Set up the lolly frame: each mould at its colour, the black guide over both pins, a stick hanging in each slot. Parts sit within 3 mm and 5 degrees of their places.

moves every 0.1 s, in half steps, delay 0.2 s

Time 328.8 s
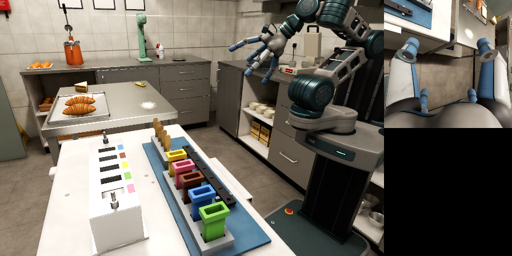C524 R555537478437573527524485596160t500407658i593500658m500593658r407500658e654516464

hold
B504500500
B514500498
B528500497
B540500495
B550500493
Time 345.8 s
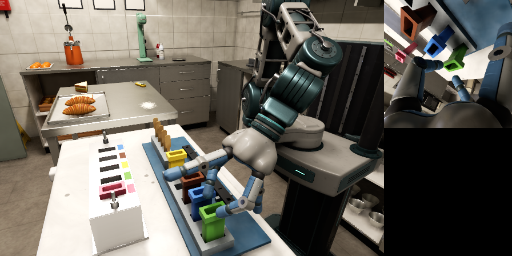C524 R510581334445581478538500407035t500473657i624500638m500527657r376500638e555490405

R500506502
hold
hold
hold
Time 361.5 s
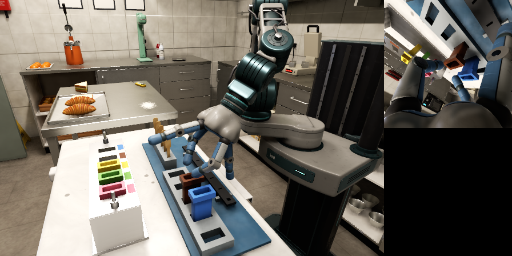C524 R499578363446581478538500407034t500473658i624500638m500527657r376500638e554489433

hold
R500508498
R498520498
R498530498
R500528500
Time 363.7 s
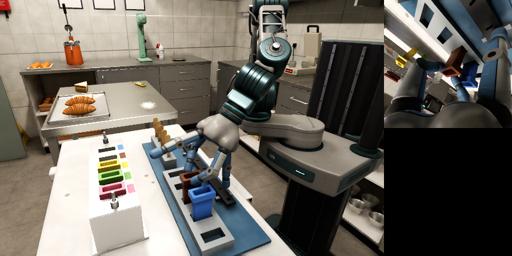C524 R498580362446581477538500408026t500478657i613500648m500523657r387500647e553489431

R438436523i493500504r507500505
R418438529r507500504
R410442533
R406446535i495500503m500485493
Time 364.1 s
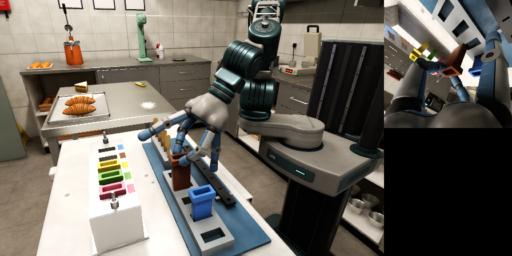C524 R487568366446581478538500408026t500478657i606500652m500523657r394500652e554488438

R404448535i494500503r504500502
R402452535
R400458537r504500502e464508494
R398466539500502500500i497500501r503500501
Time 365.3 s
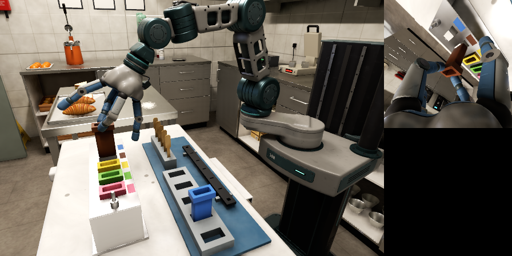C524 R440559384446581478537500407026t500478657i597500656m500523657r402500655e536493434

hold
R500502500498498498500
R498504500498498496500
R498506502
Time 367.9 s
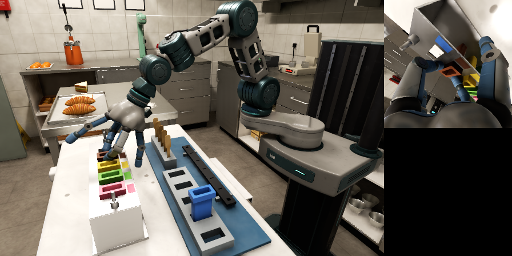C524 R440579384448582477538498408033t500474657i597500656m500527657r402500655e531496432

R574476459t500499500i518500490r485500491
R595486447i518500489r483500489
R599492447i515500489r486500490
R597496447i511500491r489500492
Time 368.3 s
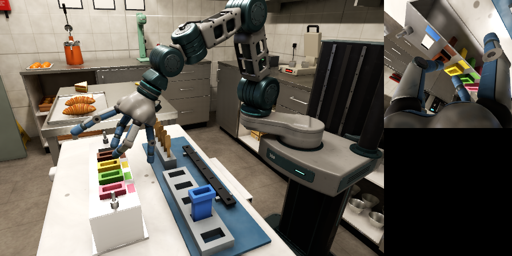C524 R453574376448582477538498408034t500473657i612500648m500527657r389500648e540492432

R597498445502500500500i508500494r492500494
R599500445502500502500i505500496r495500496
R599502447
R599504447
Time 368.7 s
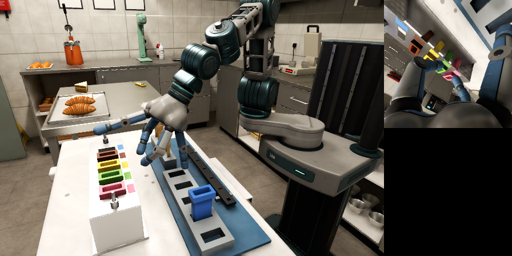C524 R474573365447581477538499408035t500473657i623500639m500527657r377500639e548490431

R597506445r499500499
R595510447502500500500
R589514451
R568518463
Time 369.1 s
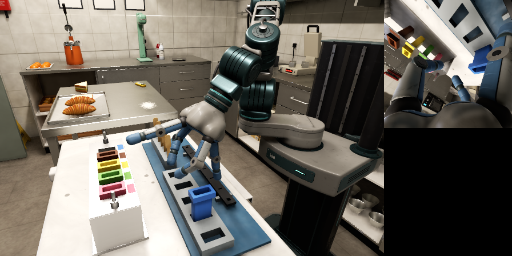C524 R494574354446581477538500408035t500473657i624500638m500527657r376500638e552489427

R544520476500500500500e508508476
R520514490
hold
hold
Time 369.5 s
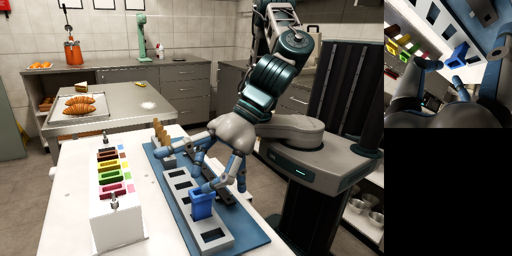C524 R504578349446581478538500407035t500473657i624500638m500527657r376500638e554490421

hold
hold
R498514500
R498528498
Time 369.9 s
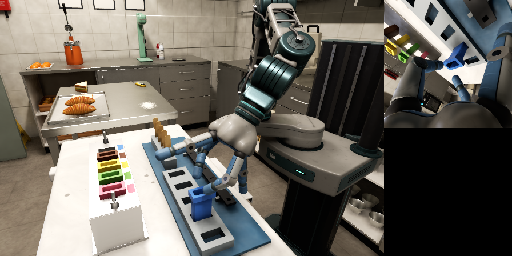C524 R504578349446581478538500408035t500473657i624500638m500527657r376500638e554490421

R498530498
R500524500
R500514500
hold
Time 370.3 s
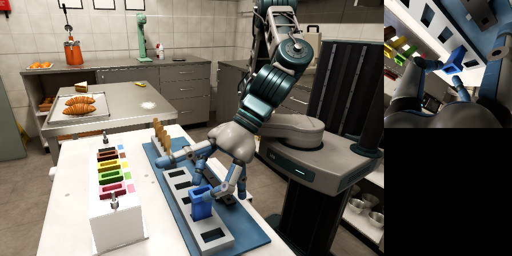C524 R504584349446581478538500408035t500473657i624500638m500527657r376500638e553491418

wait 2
Rt500504500m500496500
hold
Rt500504500m500496500
Rm500495500
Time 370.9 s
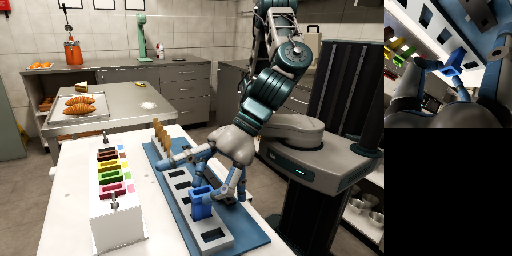C524 R504584348446581478538500408031t500475657i624500638m500525657r376500638e553491418

Rt500503499m500495498
Rt500507497i497500503m500490495r503500503
Rt500510495i493500506m500485492r507500506
Ri493500506m500486493r507500506
R500488500t500510496i493500505m500486494r507500505
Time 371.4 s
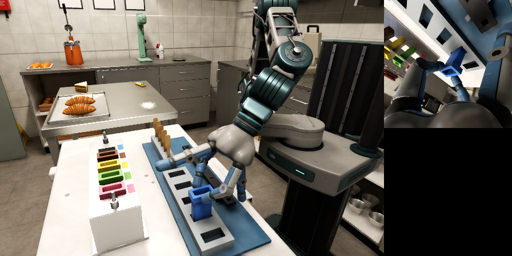C524 R504584348446581478538500408026t500477657i621500641m500522657r379500641e553491418

R500470500i493500505r507500505
R488454508i493500505r507500505
R468444522i493500505m500485493r507500505
R446444537i493500505r507500505
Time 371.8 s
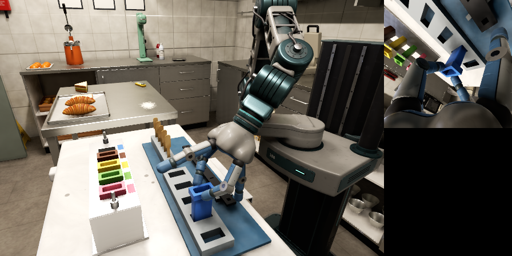C524 R504580348446581477538500408026t500478657i614500646m500523657r386500646e553490421

R429448549i493500504r507500504
R419452555i494500504r506500503
R417456557
R415458559i496500502r505500503
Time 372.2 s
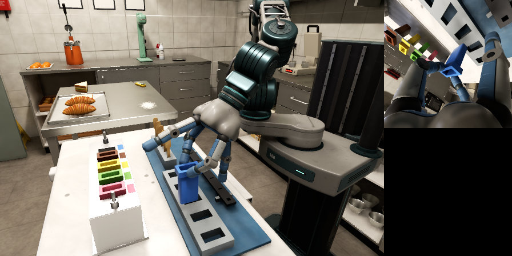C524 R490568358446581478538500408026t500478657i605500653m500523657r396500653e552489432

R415460559i499500500r506500503
R413462559
R415466559i498500501r502500501
R413468559
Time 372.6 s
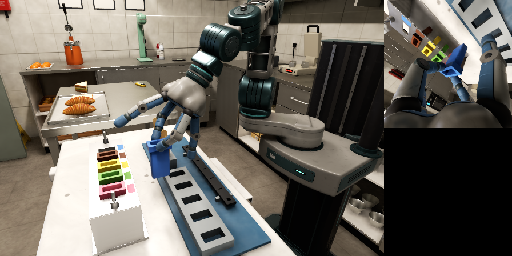C524 R474560369446581478538500408026t500478657i602500654m500523657r401500655e551489437

R413472561
R411476561
R411482561
R413494559
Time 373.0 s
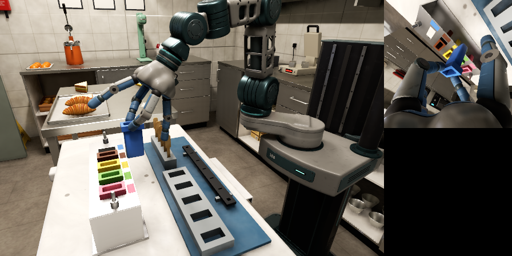C524 R456554382447582478538500408026t500478657i600500655m500523657r402500656e546490439

R417510557
R435524547e456520508
R462534528e470518508
R486530510
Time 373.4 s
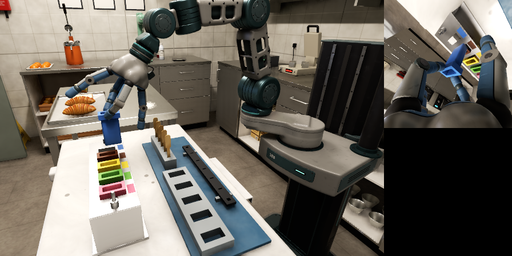C524 R437555395447582478538500408026t500478657i600500655m500523657r402500656e537493439

hold
hold
R502500500
hold
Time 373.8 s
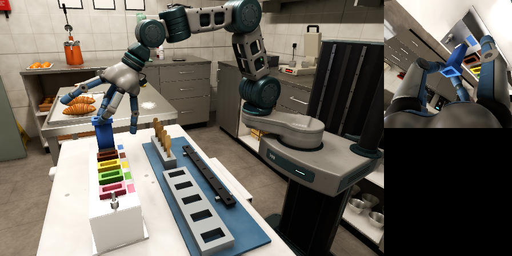C524 R435559396446581478538500408026t500478657i600500655m500523657r402500656e535494440

R500502500
R498504500500500498500
R496508500500500496500
R498514500
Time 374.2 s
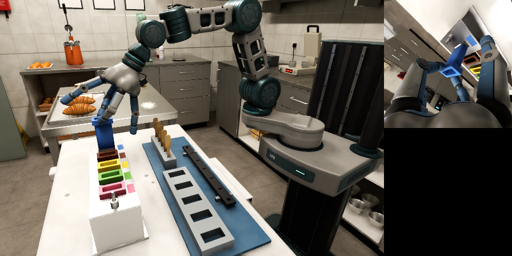C524 R435560396447582478538500408026t500478657i600500655m500523657r402500656e535494440

R500520498
R502532500
R500548500
R500562500
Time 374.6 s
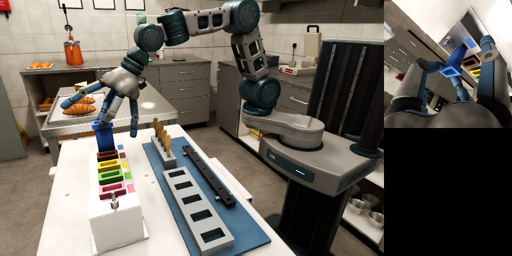C524 R435564396448582478538499408026t500478657i600500655m500523657r402500656e533495439

R502570500
R502564500
R500552502
R500528502
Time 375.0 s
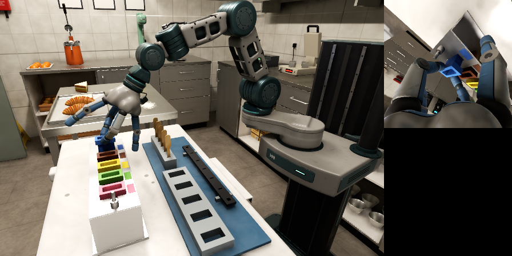C524 R435579396448582478538499408025t500479657i600500655m500523657r402500656e530497438

hold
R498502500
hold
hold
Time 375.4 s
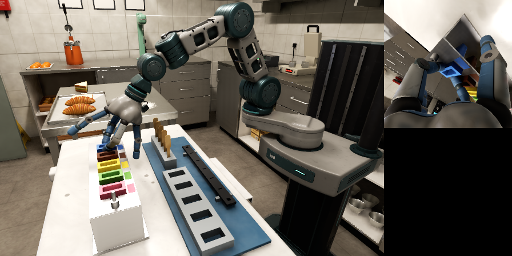C524 R435581396447582478538499407025t500478657i600500655m500523657r402500656e529498437

Rt500504498m500492496
Rt500501500m500500501
Rt500498500m500502500
Rt500496500m500503500
Rt500497500
hold
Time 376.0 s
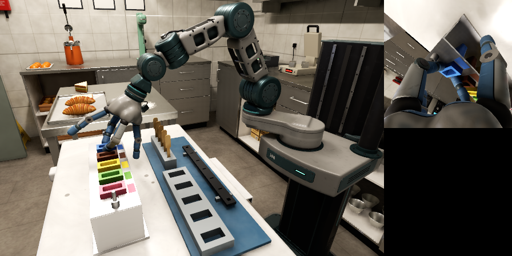C524 R435581396447582478538499407029t500477656i600500655m500524657r402500656e529498437

Rt500497500m500503500
hold
R500492500t500496501m500504501
R500476500
R510460504
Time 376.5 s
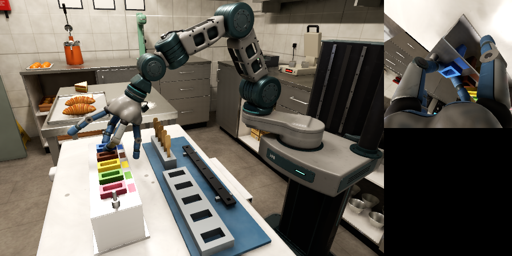C524 R435580396447582478538499407033t500475656i600500655m500527657r402500656e529498437

R532454514t500498501m500499500
R548460521i510500494m500499500r489500494
R550472521i515500491r485500491
R536488514i515500491r482500488
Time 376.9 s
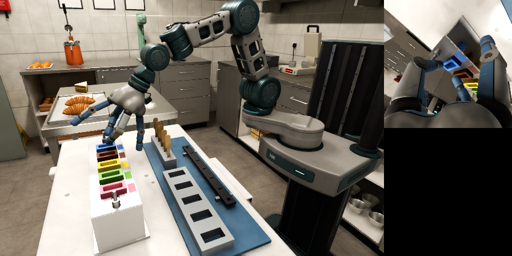C524 R442571399447582478538499407036t500472658i604500653m500527657r397500653e536494441

R516496506i513500490r486500490
R504500500i509500493r489500491
Ri506500494r492500494
Ri505500495
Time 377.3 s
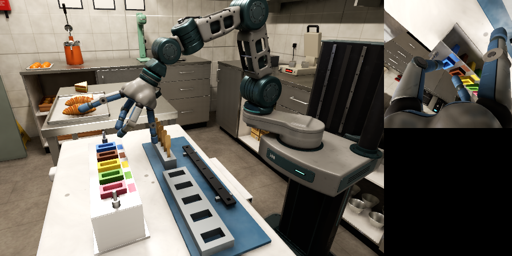C524 R445571400447582478538499407036t500472658i619500643m500527657r381500642e541492444

Rm500501500
Rt500491503i498500501m500510503r503500503
Rt500471506i488500509m500531506r513500510
Rt500452504i477500516m500550504r523500516
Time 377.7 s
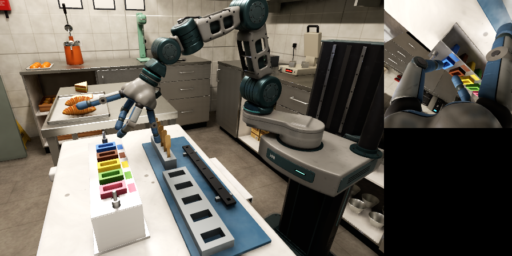C524 R445571400447582478538499408040t500470658i622500640m500529658r377500639e541492444

Rt500447497i475500515m500551498r526500515
Rt500463494m500539494r519500510
hold
Rm500510497
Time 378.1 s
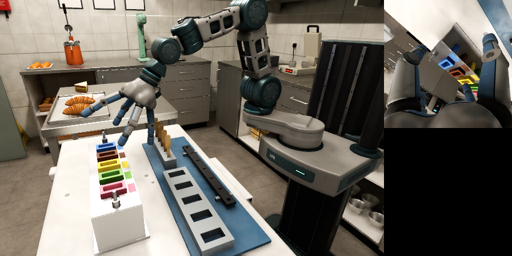C524 R445571400447582478538499408152t500412660i598500656m500583661r403500656e541492444

hold
R504498500t500505499i493500500m500495499r507500500
R520492500498500498500t500512499i487500500m500489499r512500500
R542484498498502496500i488500500m500489500r512500500
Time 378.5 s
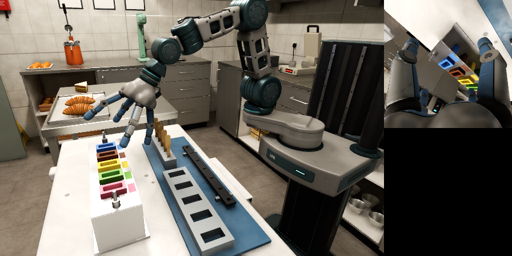C524 R445571400447582478538499408160t500408658i593500657m500592658r408500658e541492444

R572486497498510490500t500511500i489500500m500489500r511500500
R594492495496518482500t500512500i488500500m500488500r511500500
R598500493494524476500t500512500i489500500m500489500r511500500
R592504495494528474500t500512500i489500500m500489500r511500500
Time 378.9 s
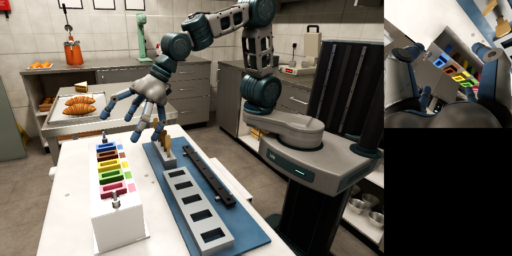C524 R462568400453586480529493405129t500426658i575500658m500575658r425500658e550490447

R584510495496528472500t500512500i489500500m500488500r511500500
R578512495498528472500t500512500i489500500m500488500r511500500
R572516495498530472500t500512500i489500500m500489500r511500500
R570520495498532474500t500512500i488500500m500488500r511500500
